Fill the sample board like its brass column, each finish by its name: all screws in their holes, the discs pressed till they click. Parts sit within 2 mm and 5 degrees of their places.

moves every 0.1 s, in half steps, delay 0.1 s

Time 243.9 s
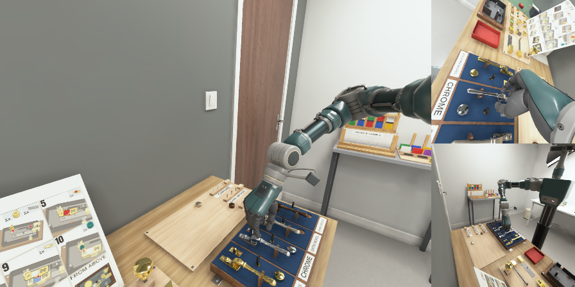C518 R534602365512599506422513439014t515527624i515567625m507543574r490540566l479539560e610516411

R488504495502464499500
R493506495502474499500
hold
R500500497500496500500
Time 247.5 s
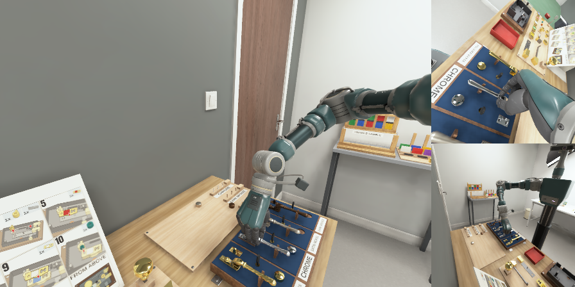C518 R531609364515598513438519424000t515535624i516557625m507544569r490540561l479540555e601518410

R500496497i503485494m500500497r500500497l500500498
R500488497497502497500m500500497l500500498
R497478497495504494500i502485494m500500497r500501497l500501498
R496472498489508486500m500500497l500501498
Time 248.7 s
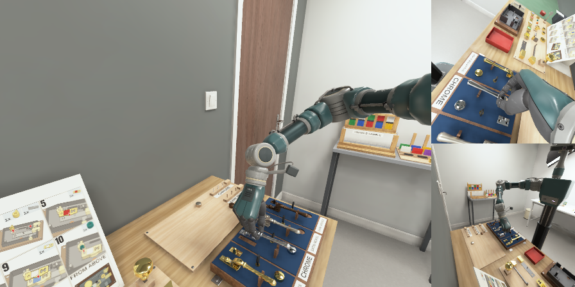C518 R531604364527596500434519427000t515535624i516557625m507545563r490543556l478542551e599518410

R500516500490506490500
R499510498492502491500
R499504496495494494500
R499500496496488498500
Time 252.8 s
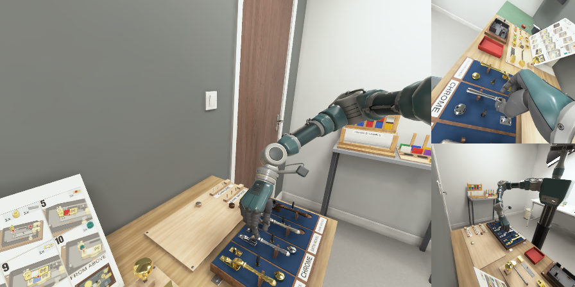C518 R534602365509599486422499438011t515528624i515566626m506543574r490540566l478539560e615518410

R519498495504538502500
R518498493503538500500
R516498492503540500500
R516500492503540500500
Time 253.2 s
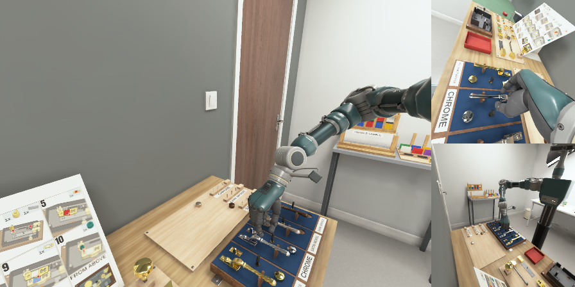C518 R537602365505599487408499462011t515528624i515566626m506543574r490540566l478539560e623516409

R516500492504540502500
R518500493504540502500
R518500493504540502500
R516500495504540499500
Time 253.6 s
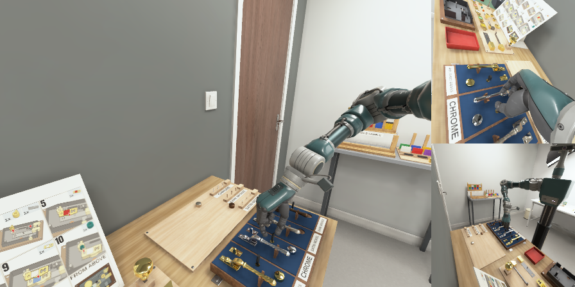C518 R541602364500599488401499489011t515528624i515566626m506543574r490540566l478539560e629518408

R516498495504540499500
R516498495504540499500
R516500495503540500500
R515500493503540500500e494510499
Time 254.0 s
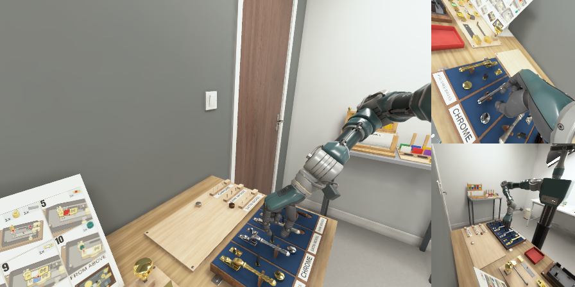C518 R544602363498600491402499518011t515528624i515566626m506543574r490540566l478539560e632521407

R515498493504540499500
R515498493504538499500
R516500495504538499500
R516500495503540497500
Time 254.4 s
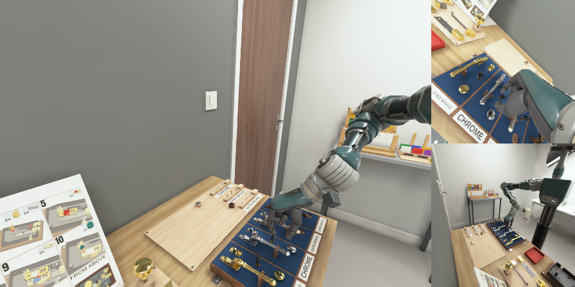C518 R547602363496600494411499545011t515528624i515566626m506543574r490540566l478539560e629525407

R516500492503540497500
R515500493505538496500
R516500495505538496500
R516500495502540496500
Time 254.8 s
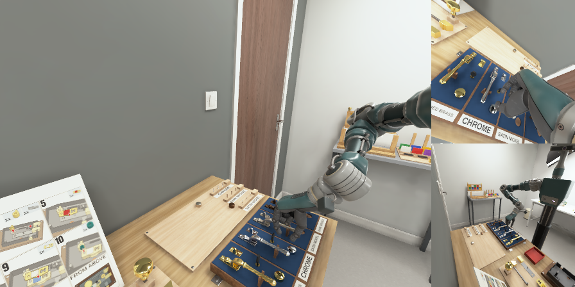C518 R550602362497600498428499569011t515528624i515566626m506543574r490540566l478539560e623532406

R518500493502540496500
R515502493505538496500
R515508493505538496500e465532492
R515518493502536496500e471530490
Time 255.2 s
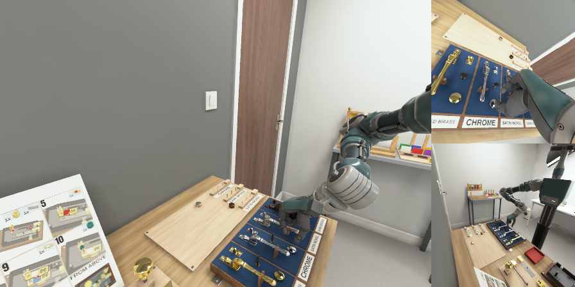C518 R554603361498600500450499587012t515528624i515566626m506543574r490540566l478539560e617540404

R510528497500526497500
R506532498500514497500
R503520497
hold
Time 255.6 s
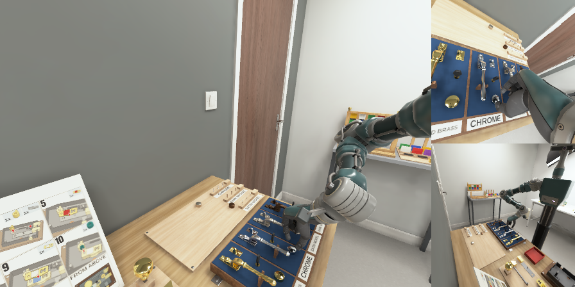C518 R555608361500600500462500592012t515528624i515566626m506543574r490540566l478539560e614545402

R500500497
hold
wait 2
R497484500t500495500i500505500
R489470506t500492500i500507500
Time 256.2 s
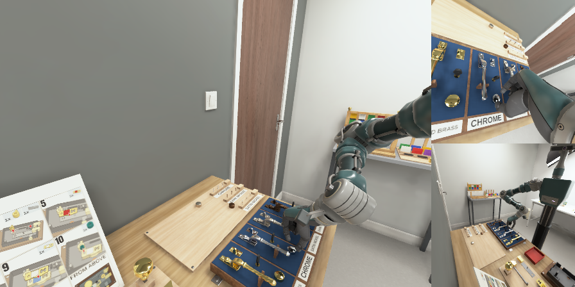C518 R555607361500600500462500592013t515527624i515567626m506543574r490540566l478539560e614544402

R474468519
R457476533
R440486549t500499500
R429494558e483476511
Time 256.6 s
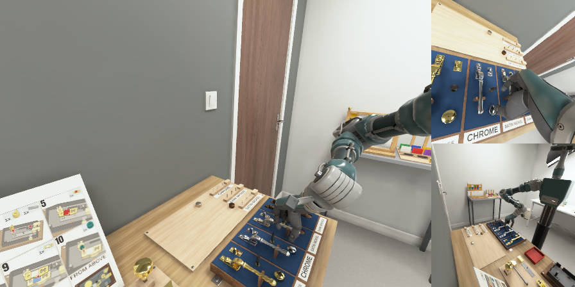C518 R546602369500600500462500592023t515520624i515573626m506543574r490540566l478539560e612541404

R423498563e478478511
R420498563501500502500e474484506
R420498563e473490504
R420498563e468492503
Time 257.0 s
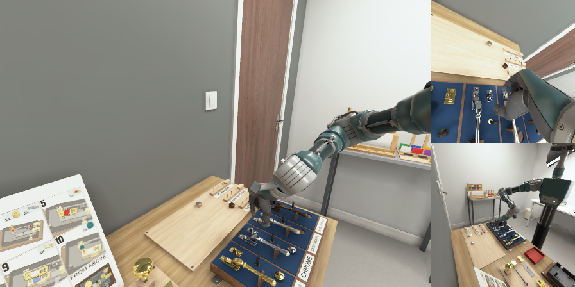C518 R530602383500600500462500592023t515520624i515573626m506543574r490540566l478539560e606537405

R419498566e466494499
R418498564e462496498
R420498563e458498496
R421498565e455500493
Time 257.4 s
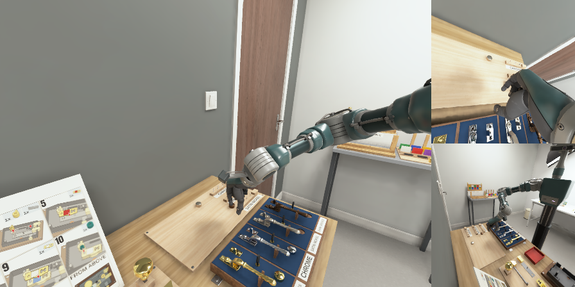C518 R512602397500600500462500592023t515520624i515573626m506543574r490540566l478539560e597537405

R421498565e451500491
R420498563e446500487
R421500562e440500484
R424502562
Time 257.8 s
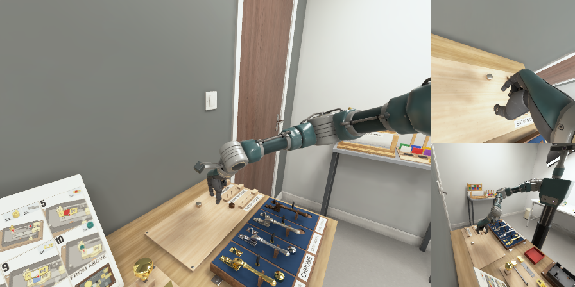C518 R495602411500600500462500592023t515520624i515573626m506543574r490540566l478539560e586536402

R435514553
R449528539
R469536523
R488536510
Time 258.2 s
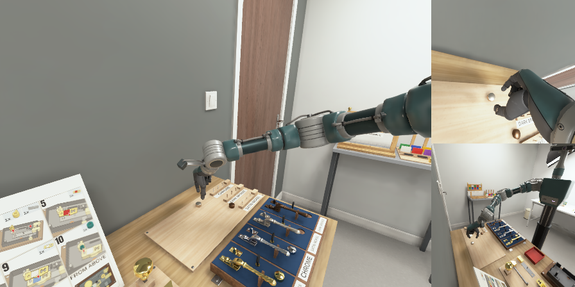C518 R484607421500600499462501592023t515520624i515573626m506543574r490540566l478539560e575538397

R498524501
hold
hold
hold
R502514496
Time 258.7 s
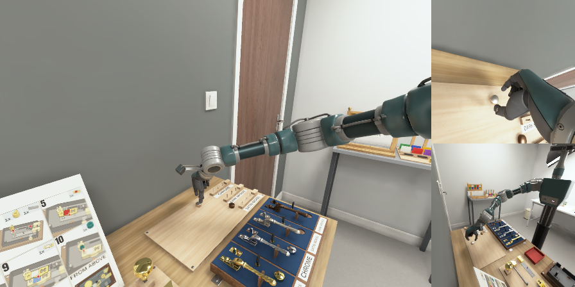C518 R483610421500600500462500592023t515520624i515573626m506543574r490540566l478539560e575540396

R501530494
R501534494
R499526496
R503516497
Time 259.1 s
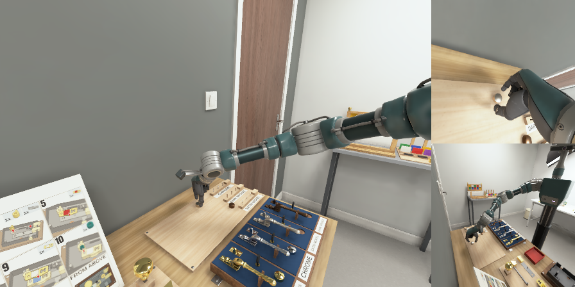C518 R483616421500600500462500592023t515520624i515573626m506543574r490540566l478539560e573543394

hold
hold
R500496497t500503500i500496500
Rt500506500i500494500
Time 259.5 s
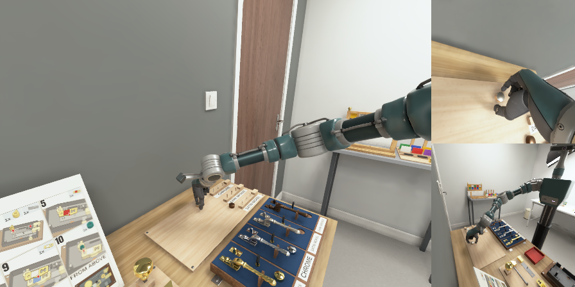C518 R484618421500600500462500592022t515521624i515572626m506543574r490540566l478539560e573543394

Ri500494500
Rt500505500i500494500
Rt500504500i500494500
Rt500504500i500494500
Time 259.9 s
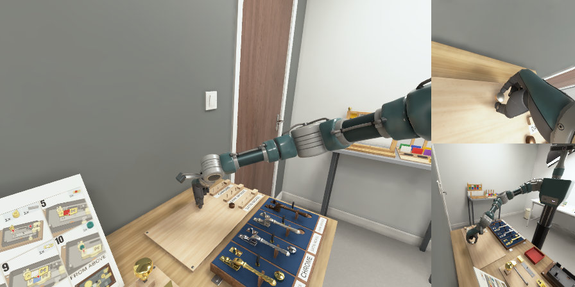C518 R483618421500600500462500592012t515527624i515565626m506543574r490540566l478539560e573543394

Rt500504500i501493500
Rt500503499i500495498
Rt500508498i501491497m500500498r500501498l501500498
Rt501512496i502488495m500500497r500500497
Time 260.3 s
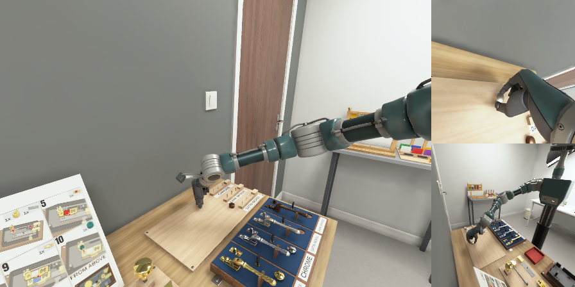C518 R483618421500600500462500592010t515527625i515562626m506543574r490540566l479539559e573543394

Rt501513496r500500497l501500497
Rt502513497m500500497r500500497
Rt501513497i501489497m500500497r500500497l501500497
Rm500500497r500500497
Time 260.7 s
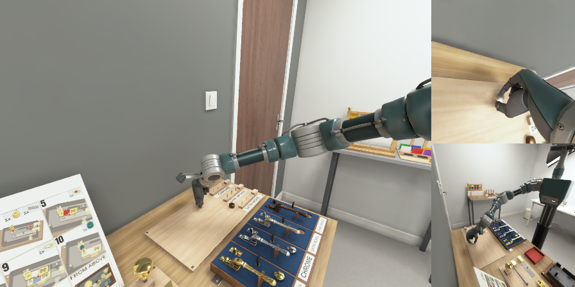C518 R483618421500600500462500592009t515528624i516562625m506544570r490540562l479539556e573543394

hold
Ri502487496m500500497r500500497l500500498
hold
hold
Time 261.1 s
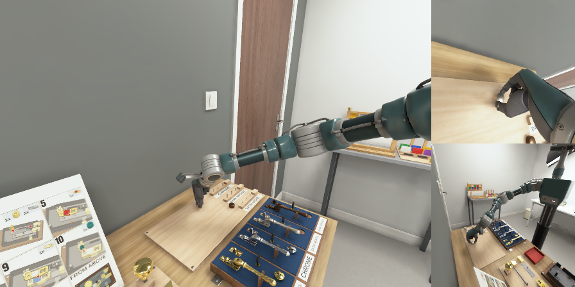C518 R483618421500600500462500592009t515529624i515562626m506544567r491540559l479539553e573543394

R500496497m500500497r499501498l500501498
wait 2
Rm500501498r500502499l500501499
hold
R500492497e497490500
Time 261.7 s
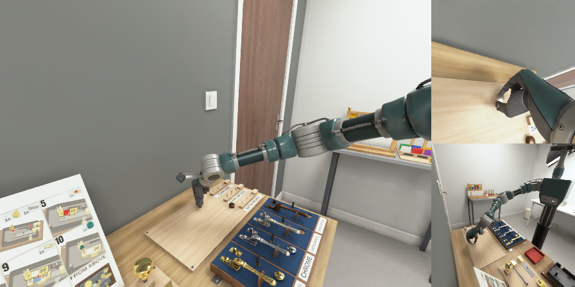C518 R483617421500600500462500592009t515529624i515562626m506544563r490541557l479541551e573543394

R500480497e496476501
R502464499e497464500
R503456497e499458498
R503456497e497458497
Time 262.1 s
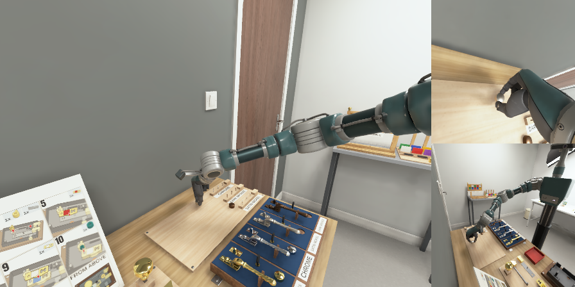C518 R483612421500600500462500592010t515529624i515562626m506545563r490542556l478541551e573536394

R502470496e496470495
R500486497
hold
hold
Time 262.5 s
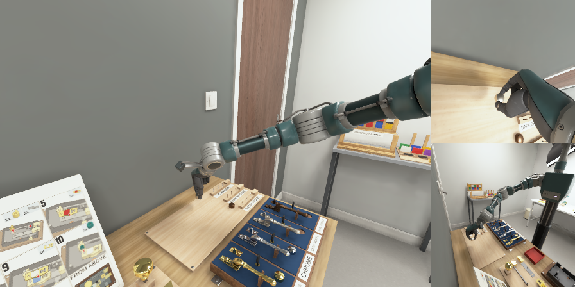C518 R483607421500600500462500592010t515529624i515562626m506545563r490542556l478541551e573532394

hold
hold
R506484495
R514472491
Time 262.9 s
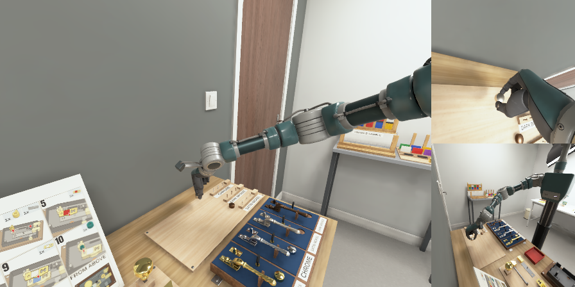C518 R484606421500600500462500592010t515529624i515562626m506545563r490542556l478541551e573532394

R531468485
R552474473
R575484465
R590492458e575490529
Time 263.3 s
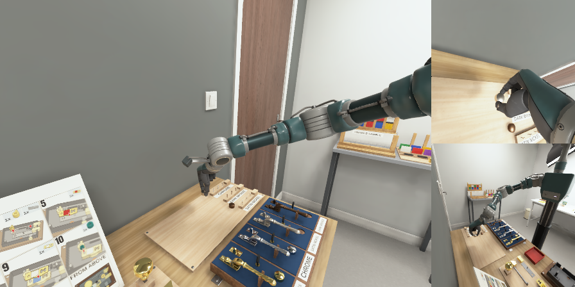C518 R493601416499600500462499592010t515529624i515562626m506545563r490542556l478541551e584530400

R597498454e578488526
R600500452e577488522
R600502452e578490516
R600500452e575486513
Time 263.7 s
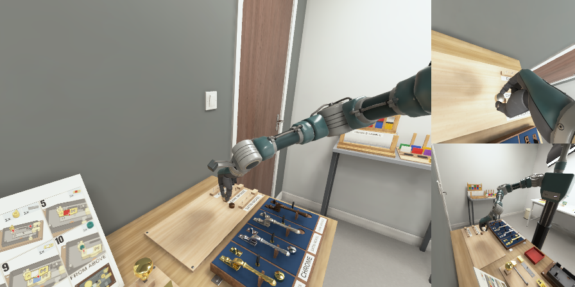C518 R514601407499600501462499592010t515529624i515562626m506545563r490542556l478541551e601528404

R600500452e573484510
R600500452e573482507
R600500452e571480504
R600500452e567476502
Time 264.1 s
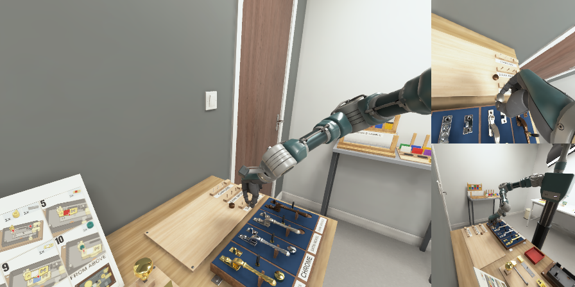C518 R535601397499600501462499592010t515529624i515562626m506545563r490542556l478541551e616524406

R601500453
R599498453
R599500453
R595502456
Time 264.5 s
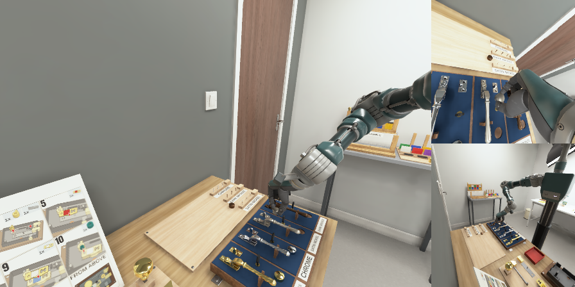C518 R556601388499600501462499592010t515529624i515562626m506545563r490542556l478541551e629520405

R584516460
R564530468
R538540480
R515540490
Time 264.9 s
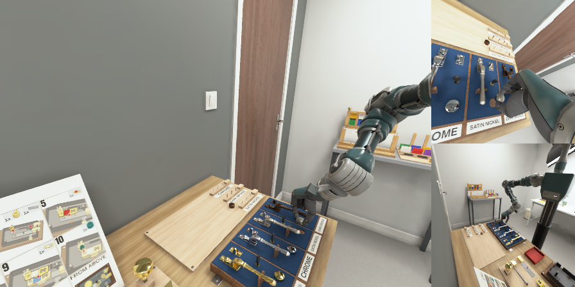C518 R570607381500600501462499592010t515529624i515562626m506545563r490542556l478541551e635519404

R503526495
hold
hold
hold
R498504501
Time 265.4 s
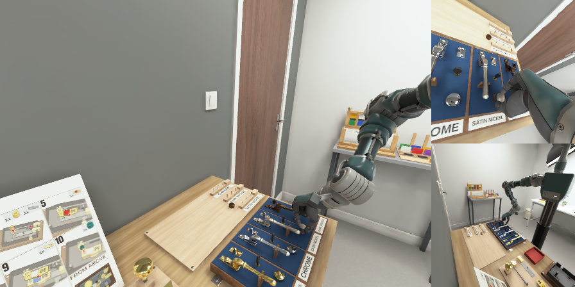C518 R570610381500600500462499592010t515529624i515562626m506545563r490542556l478541551e635521403

R497510503
R498512501
R500508497t502512497i502488497r500501499l500501500
R502506496
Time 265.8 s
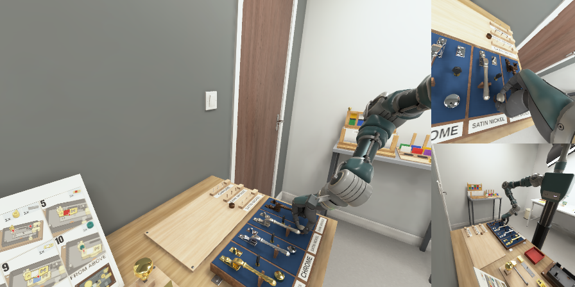C518 R570613382500600500462499592010t515529624i515562626m506545563r490542556l478541551e634522403

R500504497
R500502497
hold
hold
Rt501506498i501494498
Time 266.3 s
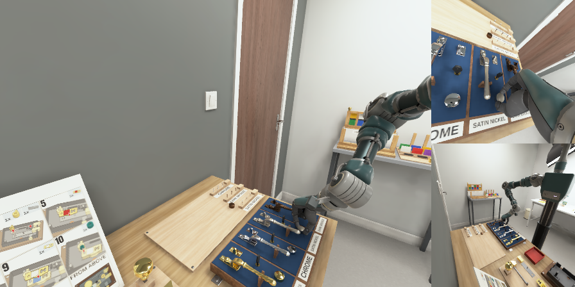C518 R570613382500600501462499592010t515528624i516562626m506545563r490543556l478542551e634522403

Rt500501500i500500501
Rt500499500i500501500
Rt500499500i500502500
Rt500498500i500503500
Rt500498500i499504500
Rt500494500i499510500m500499504r500498504l501498502
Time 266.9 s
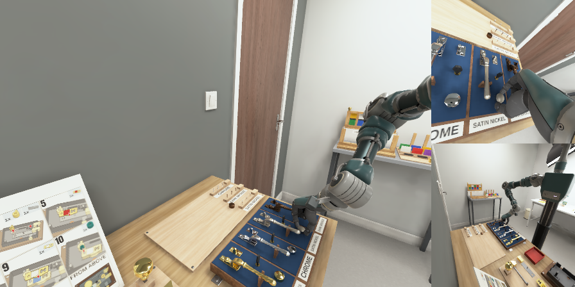C518 R570613382500600501462499592013t515526625i516563626m506545563r490543556l478542551e634522403

Rt500496500i499511499l500499503
Rt500499500i500509499m500499508r500498507l501498506
Ri500505499m500499507l500499504
Ri500499500m500500506r500500504
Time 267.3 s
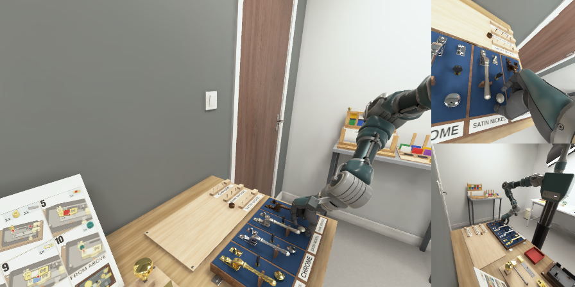C518 R570613382500600500462499592022t515522625i515574625m506543569r490541562l479540555e634522403

Ri500496501r500500502l500500502
Rt500501500m500501502r500500502
Rr500500502
Rl500500501
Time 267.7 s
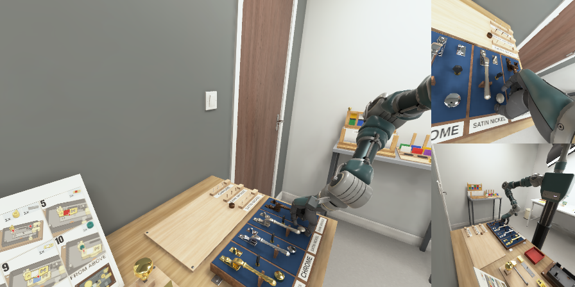C518 R570613382500600501462499592020t515523625i515572626m506544574r490540565l478540558e634522403

R500494497i500498499
R500480497
R497474505l501500501
R491480520
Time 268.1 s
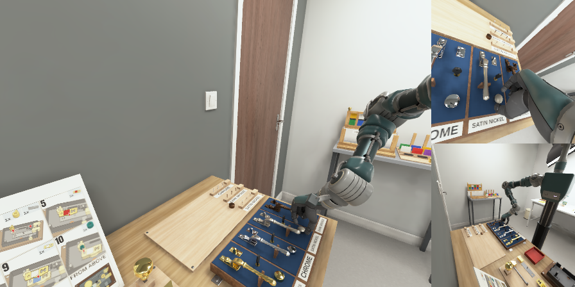C518 R570610382500600501462499592019t515523625i515570625m506544574r490541566l478540559e635520403

R487494529
R491504523e498488504
R493510511e493496504
R497514503l500499500
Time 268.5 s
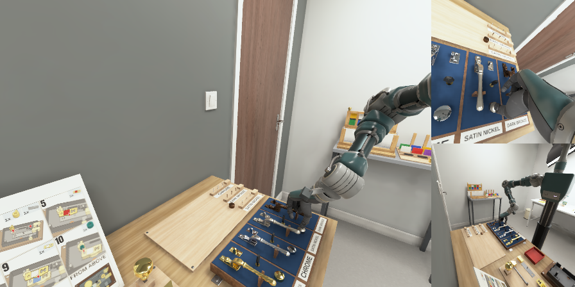C518 R568610387500600500462500592019t515523625i515570625m506544574r490541566l479540559e634518404

R500516497
R503522497
R504526499
R504532499t502500500
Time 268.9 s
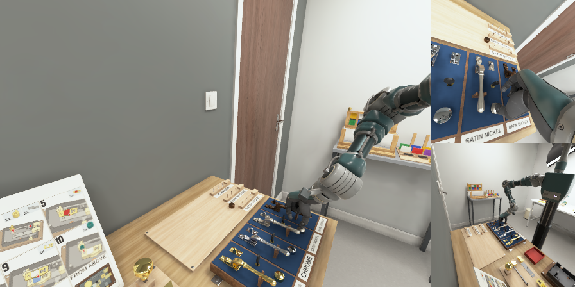C518 R567611387499600500461500592018t513524624i515570625m506544574r490541566l479539560e634519404

R504532499t503500501
Rt504499501
hold
Rt505498502
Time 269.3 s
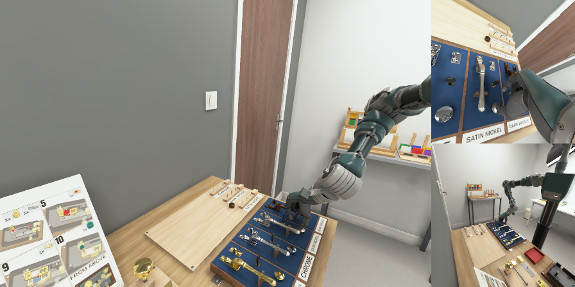C518 R567611387500600499461501592017t513525623i515570625m506544574r490541566l479539560e634519404

R504530502
Rt506498503
hold
R503524500t506497503
R504510499t507497502
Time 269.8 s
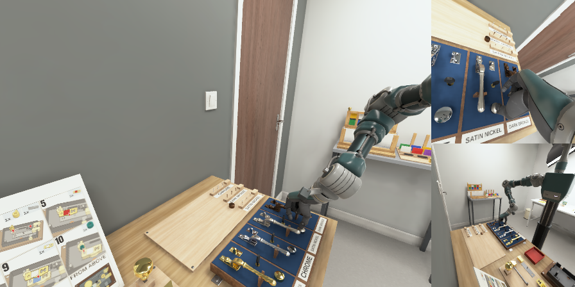C518 R567611387500600498461501592018t513524624i515570625m506544574r490541566l479539560e634518404

R501490502t507494501i500503500
R496466501t505493501
R475450510504504502500t499497499
R451456525503508500500t496501499
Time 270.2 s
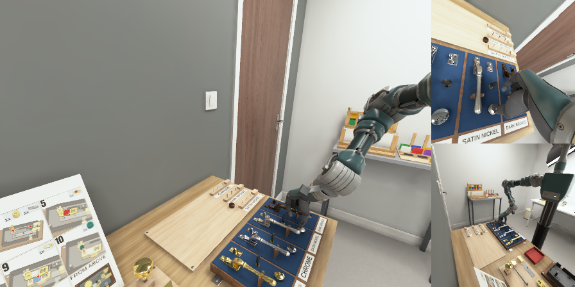C518 R567607388500600500462500592025t520518626i515573625m506544574r490541566l479539560e635516405

R428474541503510500500t496502499
R417490550501512502500
R415496554500514500500e447520507
R417498553500514500500e441518507
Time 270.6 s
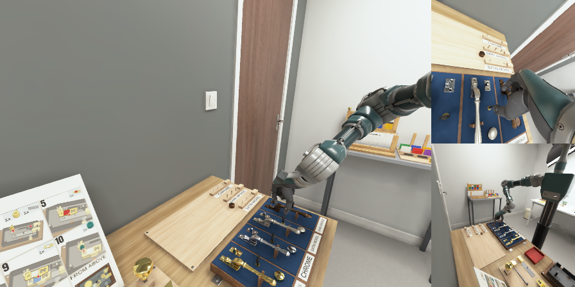C518 R552602398500600500469500595024t516520625i515573625m506544574r490541566l479539560e626520406

R417498553501512502500
R417498550501512502500
R417500550500512500500
R418502551500512500500
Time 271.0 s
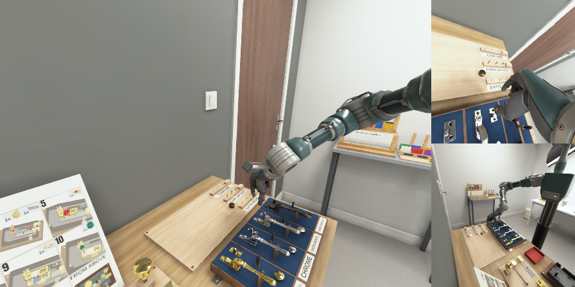C518 R534602409500600500478500598024t516520625i515573625m506544574r490541566l479539560e612525406

R427510547501510502500
R439522537501510502500e441520488
R459534523e451518488
R479536512503504500500
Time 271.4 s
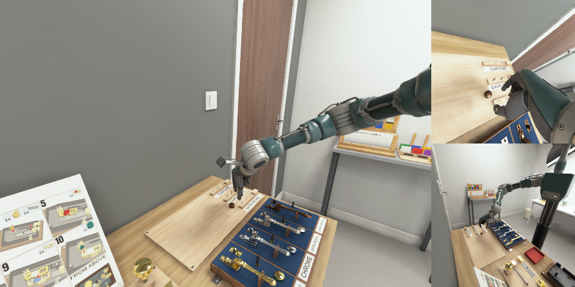C518 R519605419500600499486501599024t516520625i515573625m506544574r490541566l479539560e600529404

R494530502
hold
R500502497
hold
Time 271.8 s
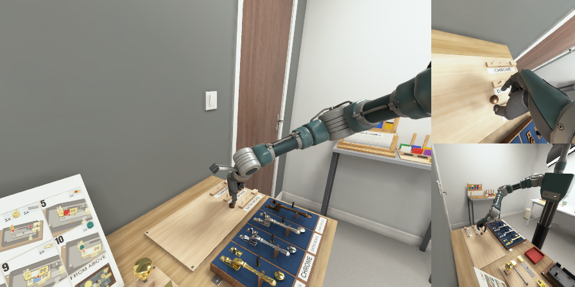C518 R517610420500600500487500599024t516520625i515573625m506544574r490541566l479539560e598531403

hold
R500514497
R500530497
R500534497
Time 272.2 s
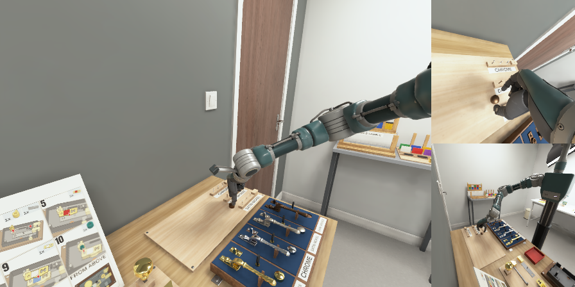C518 R517614420500600500487500599024t516520625i515573625m506544574r490541566l479539560e597533402

R500528497
R502516496
hold
hold
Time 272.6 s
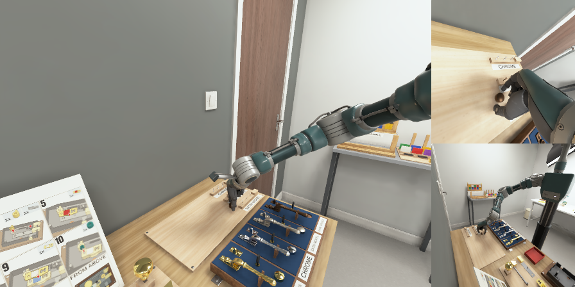C518 R517618420500600500487499599024t516520625i515573625m506544574r490541566l479539560e597535401

Rt499504499i500498500
Rt499506499i500496500
Rt499505500
Rt500503500i500496500
Rt500503500i500496500
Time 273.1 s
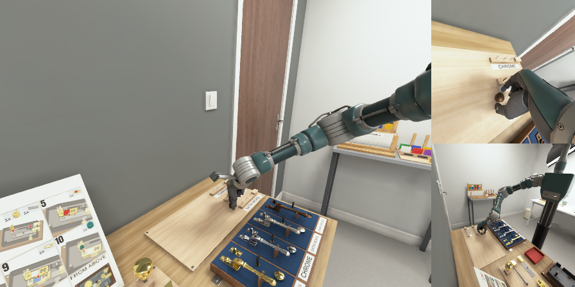C518 R517618420500600500487499599017t515525624i515570625m506544574r490541566l479539560e597535401

Rt500504500
Ri500496500
Rt500504500i500496500
Rt500504500i500496500
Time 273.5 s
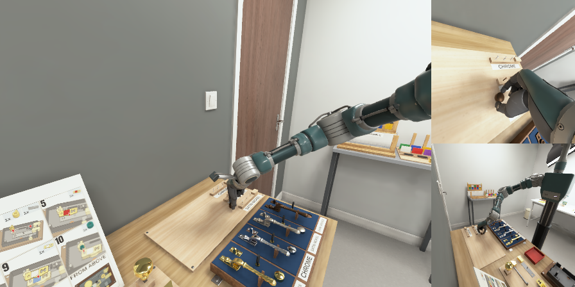C518 R517618420500600500487499599011t515529624i515565625m506544574r490541566l479539560e597535401

Rt500501500i500499500
Rt501505498i501495498m500500499r500500499l500501499
Rt501510497i501491497m500500497r500500497l501500497
Rt501511497i501490497l501500497
R500498497m500500497r500500497l501500497
